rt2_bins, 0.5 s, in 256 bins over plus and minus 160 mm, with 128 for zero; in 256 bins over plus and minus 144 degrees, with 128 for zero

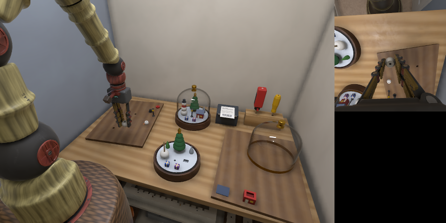R 473 26 152, 0 0 -100, 8 100 0, 30. Base. Camera -164 -379 668, 81 24 -54, 27 -96 -3

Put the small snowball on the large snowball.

0 101 41 149 128 128 128 216 128 128 128
